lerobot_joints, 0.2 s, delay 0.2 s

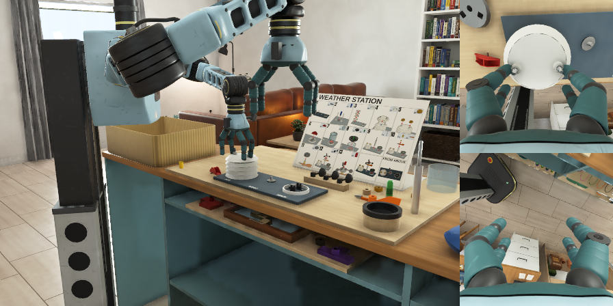R joints 78 85 -52 115 -80 114 -114, 372 -386 1188, -1 0 -100, 83 -57 -1, 91, tips 18 -53 131, 19 53 131, -19 54 131, -19 -54 131. L joints 79 53 -96 126 -104 81 16, 366 154 969, 1 -2 -100, 54 -84 2, 72, tips 19 45 131, 19 -44 131, -19 -53 131, -19 53 131. Torso joints 789. Base. Camera 153 -1169 1292, 14 96 -23, 99 -15 -2
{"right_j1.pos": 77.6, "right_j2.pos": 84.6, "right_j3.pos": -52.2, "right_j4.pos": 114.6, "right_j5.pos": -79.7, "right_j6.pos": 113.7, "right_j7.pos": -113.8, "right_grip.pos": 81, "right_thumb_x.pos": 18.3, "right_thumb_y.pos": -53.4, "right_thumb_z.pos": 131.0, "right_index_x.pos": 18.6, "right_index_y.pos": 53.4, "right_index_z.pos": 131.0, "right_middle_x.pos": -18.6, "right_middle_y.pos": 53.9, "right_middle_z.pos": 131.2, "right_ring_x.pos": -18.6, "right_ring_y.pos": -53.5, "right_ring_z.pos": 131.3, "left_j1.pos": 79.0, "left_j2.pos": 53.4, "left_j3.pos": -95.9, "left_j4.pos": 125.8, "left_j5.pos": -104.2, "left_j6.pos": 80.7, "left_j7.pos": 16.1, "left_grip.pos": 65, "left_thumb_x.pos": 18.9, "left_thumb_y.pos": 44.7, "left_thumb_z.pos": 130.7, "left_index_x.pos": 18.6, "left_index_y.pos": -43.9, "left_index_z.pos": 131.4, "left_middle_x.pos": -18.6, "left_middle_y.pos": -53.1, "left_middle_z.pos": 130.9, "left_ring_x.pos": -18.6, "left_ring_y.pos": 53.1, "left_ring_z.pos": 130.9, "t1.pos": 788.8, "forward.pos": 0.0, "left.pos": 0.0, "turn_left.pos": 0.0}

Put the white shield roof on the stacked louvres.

{"right_j1.pos": 77.6, "right_j2.pos": 84.5, "right_j3.pos": -52.2, "right_j4.pos": 114.6, "right_j5.pos": -79.7, "right_j6.pos": 113.7, "right_j7.pos": -113.7, "right_grip.pos": 81, "right_thumb_x.pos": 18.3, "right_thumb_y.pos": -53.5, "right_thumb_z.pos": 130.9, "right_index_x.pos": 18.6, "right_index_y.pos": 53.7, "right_index_z.pos": 130.9, "right_middle_x.pos": -18.6, "right_middle_y.pos": 53.7, "right_middle_z.pos": 131.2, "right_ring_x.pos": -18.6, "right_ring_y.pos": -53.3, "right_ring_z.pos": 131.3, "left_j1.pos": 78.8, "left_j2.pos": 53.9, "left_j3.pos": -96.0, "left_j4.pos": 125.9, "left_j5.pos": -104.4, "left_j6.pos": 80.5, "left_j7.pos": 15.9, "left_grip.pos": 65, "left_thumb_x.pos": 18.9, "left_thumb_y.pos": 46.1, "left_thumb_z.pos": 130.6, "left_index_x.pos": 18.6, "left_index_y.pos": -44.7, "left_index_z.pos": 131.3, "left_middle_x.pos": -18.6, "left_middle_y.pos": -53.7, "left_middle_z.pos": 130.8, "left_ring_x.pos": -18.6, "left_ring_y.pos": 53.7, "left_ring_z.pos": 130.8, "t1.pos": 788.8, "forward.pos": 0.0, "left.pos": 0.0, "turn_left.pos": 0.0}
